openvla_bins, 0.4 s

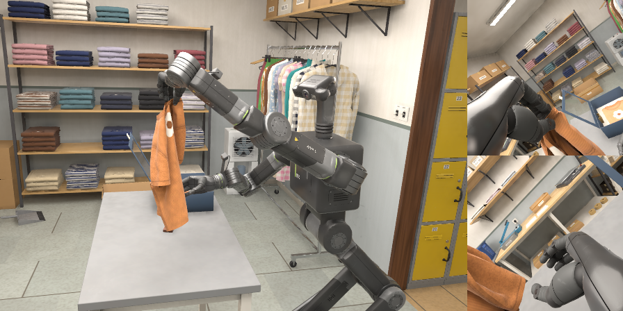R -182 132 1457, -42 36 -83, -90 -14 40, 35, tips 15 22 124, 21 72 125, 4 72 125, -12 73 122, -28 75 109. L -186 -179 1235, -22 65 73, 25 76 -60, 0, tips 15 -37 124, 22 -51 126, 4 -51 127, -12 -47 122, -27 -49 110. Base. Camera 713, 4 -97 -26

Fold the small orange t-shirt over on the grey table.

128 128 128 128 128 128 95 128 128 128 128 128 128 128 128 128 128 128 128 128 128 128 129 128 128 128 128 128 0 128 128 128 128 128 128 128 128 128 128 128 128 128 128 128 128 128 128
